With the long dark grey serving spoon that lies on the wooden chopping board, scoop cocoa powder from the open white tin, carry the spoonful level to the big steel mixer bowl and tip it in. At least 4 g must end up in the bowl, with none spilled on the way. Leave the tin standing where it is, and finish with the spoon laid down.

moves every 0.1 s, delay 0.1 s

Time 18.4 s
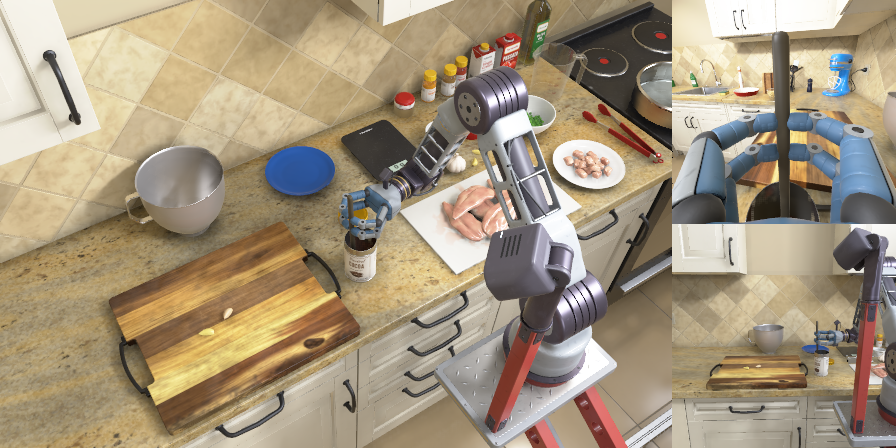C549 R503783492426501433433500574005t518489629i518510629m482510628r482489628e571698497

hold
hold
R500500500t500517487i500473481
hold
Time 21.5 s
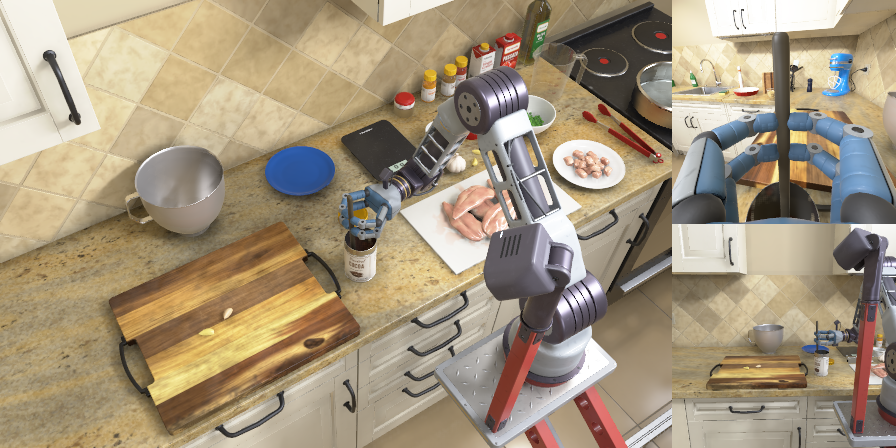C549 R503782492426501433433501574005t518489629i518510629m482510628r482489628e571698496

hold
hold
hold
hold
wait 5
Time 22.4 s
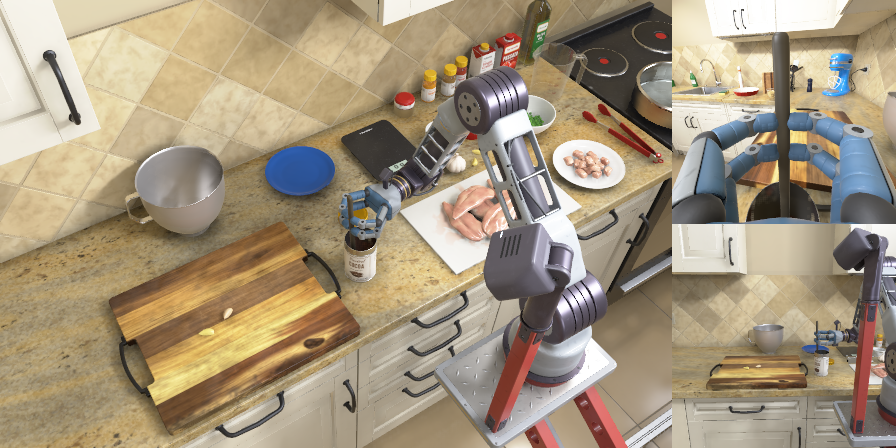C549 R503782492426501433433501574005t518489629i518510629m482510628r482489628e571698496

hold
hold
hold
hold
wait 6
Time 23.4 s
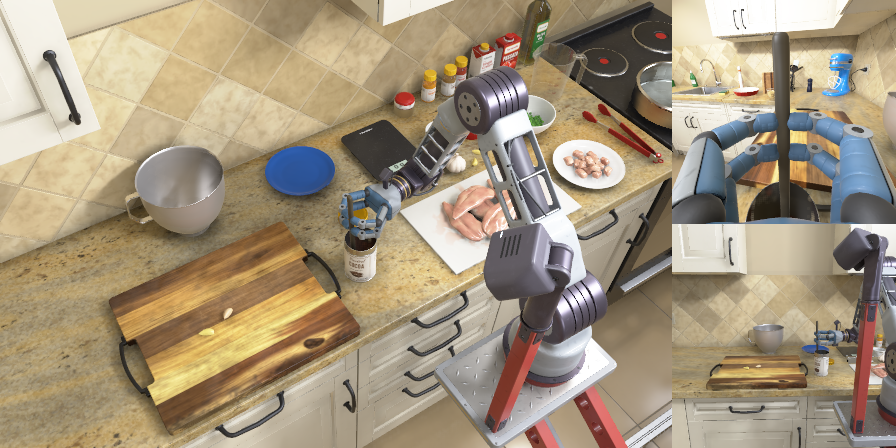C549 R503782492426501433433501574005t518489629i518510629m482510628r482489628e571698496

hold
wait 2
Rt500517486i500473479m500474481
hold
hold
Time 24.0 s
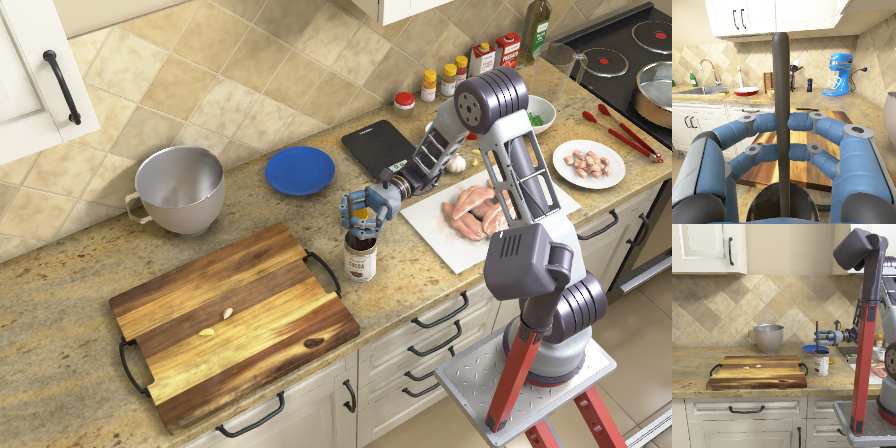C549 R503782492426501433433501574005t518489629i518510629m482510628r482489628e571698496

hold
hold
hold
hold
